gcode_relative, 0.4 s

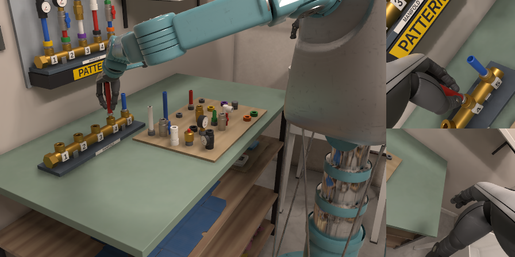R 378 -293 261, 0 0 -100, 100 0 0, 96, tips 15 -12 123, 21 106 124, 4 106 125. L 588 426 113, 1 2 -100, -100 -9 -1, 7, tips 15 -35 124, 22 -56 125, 4 -57 125. Base. Camera -410 901 529, 70 -57 -42, -64 -77 -1

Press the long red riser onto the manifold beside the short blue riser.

T2 G91 G1 X0.3 Y0.3 Z-9.4 A0.0 B0.0 C0.0 S0.0
